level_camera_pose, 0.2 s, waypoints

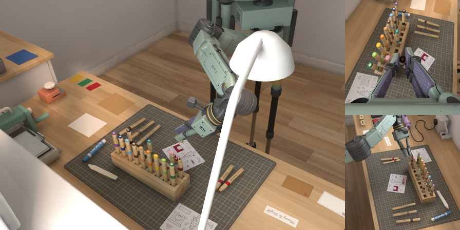R -15 673 747, -65 71 29, 40 -1 92, 12. Camera 871, -4 62 78, 100 7 0
R496668437435571529540499592012

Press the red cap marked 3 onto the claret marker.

R496667427434571525535500594000
